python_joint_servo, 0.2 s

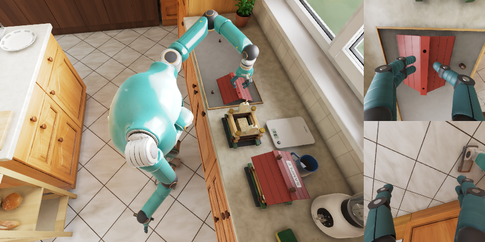R joints 34 1 143 67 164 54 -35, 3 -435 414, 1 0 -100, 0 100 0, 126, tips 0 -75 146, 12 74 147, -12 74 147. L joints 94 86 -72 115 -80 87 -112, 427 299 1006, 4 1 -100, -96 -29 -4, 35, tips 0 27 145, 12 -25 147, -12 -25 146. Torso joints 464. Base. Camera 234 -480 1866, -9 49 -86, 98 18 0
right.servo_j([0.597, 0.011, 2.498, 1.176, 2.868, 0.936, -0.612])
right.gripper.move(0.126)
right.move_thumb(0.000, -0.075, 0.146)
right.move_index(0.012, 0.074, 0.147)
right.move_middle(-0.012, 0.074, 0.147)
left.servo_j([1.643, 1.505, -1.254, 2.012, -1.389, 1.513, -1.962])
left.gripper.move(0.035)
left.move_thumb(0.000, 0.027, 0.145)
left.move_index(0.012, -0.025, 0.147)
left.move_middle(-0.012, -0.025, 0.146)
torso.move(0.464)
base.move(0.000, 0.000, 0.000)

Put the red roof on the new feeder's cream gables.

left.servo_j([1.618, 1.504, -1.262, 2.013, -1.410, 1.489, -1.953])
left.move_index(0.012, -0.025, 0.146)
